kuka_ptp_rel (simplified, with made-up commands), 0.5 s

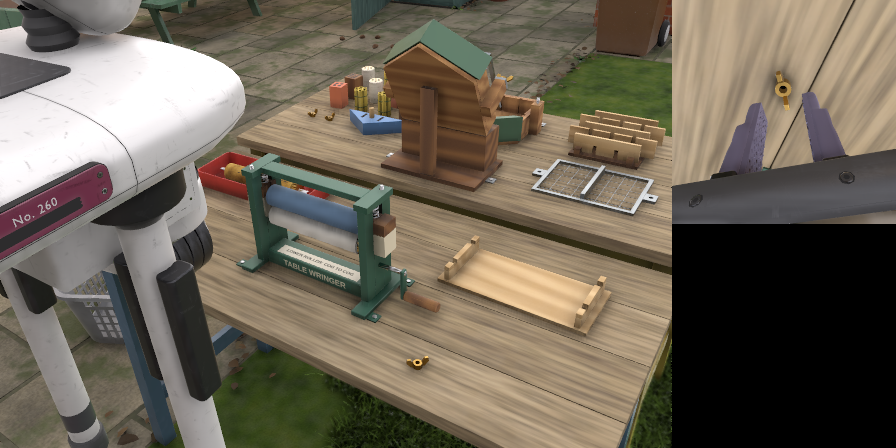R joints -93 85 97 90 96 83 59, 614 406 847, 0 0 -100, 85 53 0, 32. Torso joints 675. Base. Camera -217 -623 1636, 69 49 -53, 55 -83 -6

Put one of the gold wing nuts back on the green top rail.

PTP_REL {A1 0.34, A2 -2.06, A3 2.21, A4 -0.79, A5 2.00, A6 -2.27, A7 -0.10}
